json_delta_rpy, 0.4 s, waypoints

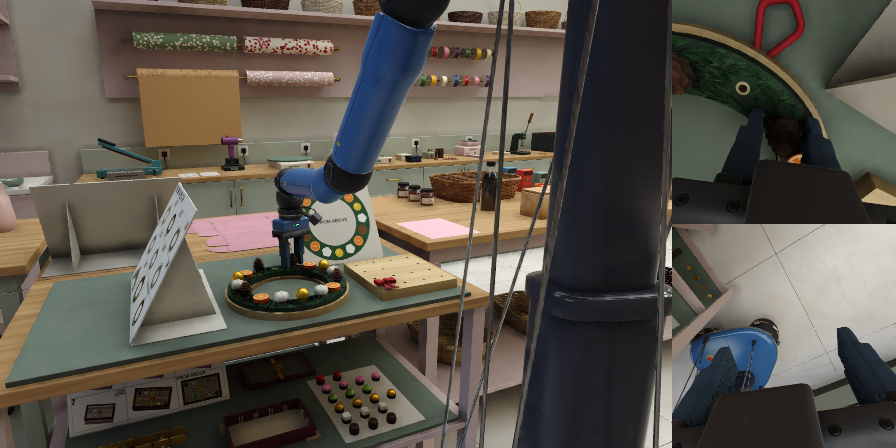R 554 -415 210, 0 0 -100, 0 -100 0, 94. L 556 425 60, 0 0 -100, 63 -78 0, 37. Base. Camera -683 404 466, 97 -8 -24, -9 -100 -1

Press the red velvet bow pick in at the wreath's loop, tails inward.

{"right": {"position": {"x": 0.0, "y": 0.1, "z": -0.1}}, "left": {"position": {"x": -0.5, "y": -0.3, "z": 8.3}, "rotation": {"roll": -0.1, "pitch": -0.1, "yaw": 0.0}, "grip": 0.46}, "base": {"forward": -0.2, "left": -0.1, "turn_left": 0.0}}
